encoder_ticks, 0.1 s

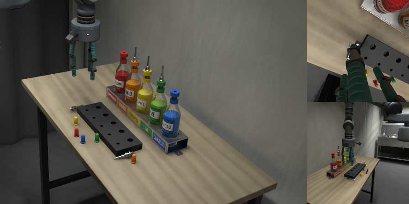R joints -5 -16 56 121 -5 3 -46, 501 124 155, 1 0 -100, 95 -32 1, 67. Torso joints 933. Camera -137 -1221 883, 51 71 -49, 84 -54 9
1989,1864,2686,3429,1990,2079,1520,67,933

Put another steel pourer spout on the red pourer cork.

1978,1843,2770,3428,2061,1983,1525,67,933
